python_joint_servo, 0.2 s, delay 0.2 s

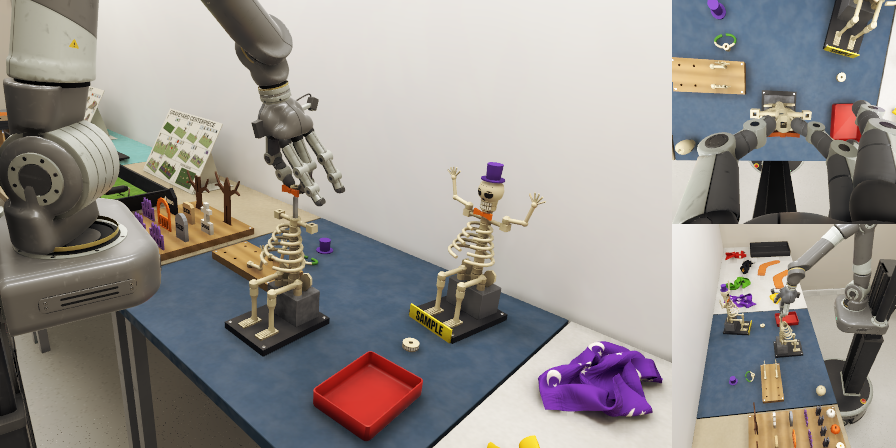R joints 35 3 53 128 -23 42 95, 494 108 334, 26 0 -97, 18 -98 5, 19, tips 0 -23 175, 30 97 175, 0 20 178, -30 103 173. Torso joints 833. Base. Camera -13 -755 636, 54 76 -37, 82 -56 5
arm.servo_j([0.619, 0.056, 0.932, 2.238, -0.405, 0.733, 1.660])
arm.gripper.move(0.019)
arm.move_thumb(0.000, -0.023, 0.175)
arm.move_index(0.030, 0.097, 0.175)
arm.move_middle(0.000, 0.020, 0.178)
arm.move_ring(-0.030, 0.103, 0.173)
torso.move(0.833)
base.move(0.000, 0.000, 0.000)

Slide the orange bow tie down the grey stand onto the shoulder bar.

arm.servo_j([0.614, 0.074, 0.926, 2.255, -0.411, 0.697, 1.676])
arm.gripper.move(0.004)
arm.move_thumb(0.000, -0.017, 0.173)
arm.move_index(0.030, 0.094, 0.176)
arm.move_middle(0.000, 0.011, 0.175)
arm.move_ring(-0.030, 0.108, 0.170)
